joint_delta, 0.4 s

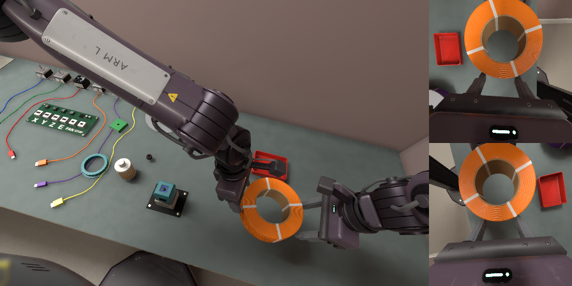R joints 99 74 -94 105 -85 20 -152, 435 -314 163, -3 32 -95, 100 8 0, 64. L joints 119 -2 -116 95 -40 21 -69, 421 -158 161, 2 -32 -95, -100 -9 0, 64. Torso joints 726. Base. Camera 220 -140 643, 53 19 -83, 45 -89 8

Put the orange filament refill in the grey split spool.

R619493394508512545513499 L516509519500499513505499 T499 B500500500
